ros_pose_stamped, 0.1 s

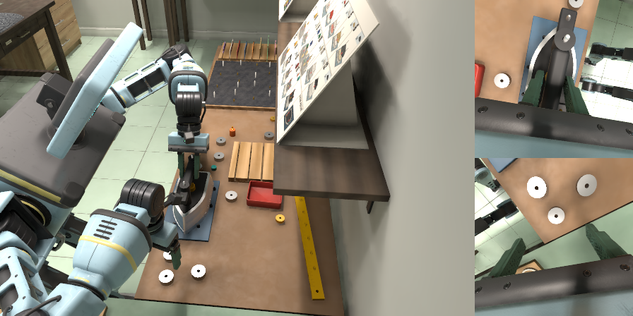R 405 -200 109, -1 0 -100, 95 -30 -1, 97. L 434 72 135, 0 -39 -92, -100 1 0, 33. Base. Camera 652 -697 862, -7 76 -65, 100 9 -1
right_pose: {position: {x: 0.4049, y: -0.1998, z: 0.1094}, orientation: {x: -0.805, y: -0.593, z: 0.004, w: 0.003}}
right_gripper: {position: 0.0973}
left_pose: {position: {x: 0.4337, y: 0.0717, z: 0.1350}, orientation: {x: 0.691, y: -0.696, z: 0.138, w: 0.140}}
left_gripper: {position: 0.0326}
base: {forward: 0.0000, left: 0.0000, turn_left: 0.000}

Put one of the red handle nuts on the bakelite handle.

right_pose: {position: {x: 0.4053, y: -0.1996, z: 0.1093}, orientation: {x: -0.805, y: -0.593, z: 0.004, w: 0.003}}
left_pose: {position: {x: 0.4338, y: 0.0717, z: 0.1421}, orientation: {x: 0.691, y: -0.696, z: 0.138, w: 0.140}}
base: {forward: -0.0001, left: 0.0002, turn_left: 0.000}
